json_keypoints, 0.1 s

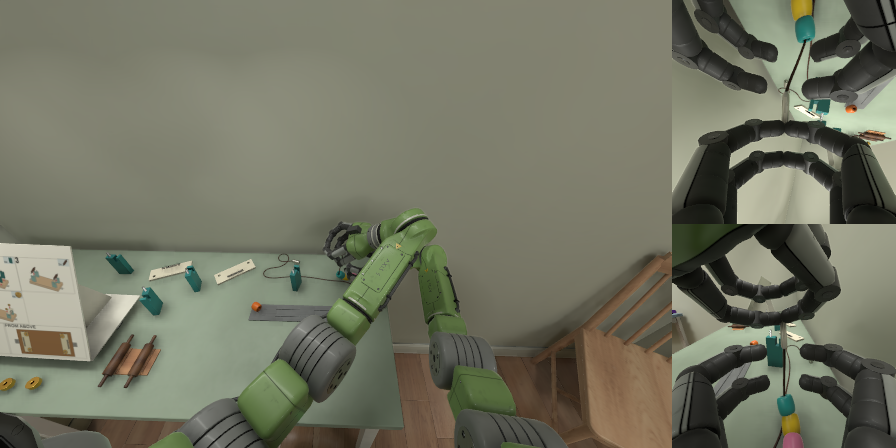R 610 -5 102, -1 100 -3, 100 1 0, 32, tips 19 -24 131, 18 24 131, -18 23 131, -18 -23 131. L 612 33 158, 36 73 -58, -93 27 -24, 0, tips 18 7 131, 18 -7 131, -18 -6 130, -18 6 130. Base. Camera 119 1 667, 76 2 -66, 3 -100 0
{"right": {"points": [611.5, -124.9, 105.5, 584.2, -5.3, 102.0, 635.8, -4.7, 102.2], "thumb": [18.7, -23.9, 130.9], "index": [18.4, 23.7, 130.8], "middle": [-18.4, 23.4, 130.6], "ring": [-18.4, -23.5, 130.7]}, "left": {"points": [568.7, -55.3, 227.6, 602.2, 35.4, 155.8, 620.8, 30.1, 160.6], "thumb": [18.4, 7.2, 130.5], "index": [18.4, -6.8, 130.7], "middle": [-18.4, -5.6, 130.1], "ring": [-18.4, 6.1, 129.9]}, "base": [0.0, 0.0, 0.000]}

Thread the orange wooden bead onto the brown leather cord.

{"right": {"points": [611.5, -125.0, 105.7, 584.4, -5.4, 102.0, 635.7, -4.7, 102.2], "thumb": [18.7, -23.8, 130.9], "index": [18.4, 23.8, 130.7], "middle": [-18.4, 23.6, 130.5], "ring": [-18.4, -23.6, 130.6]}, "left": {"points": [569.2, -43.0, 232.5, 602.1, 37.9, 149.6, 620.9, 33.4, 155.1], "thumb": [18.4, 3.7, 128.6], "index": [18.4, -0.2, 127.2], "middle": [-18.4, -0.1, 127.4], "ring": [-18.4, 0.1, 126.7]}}
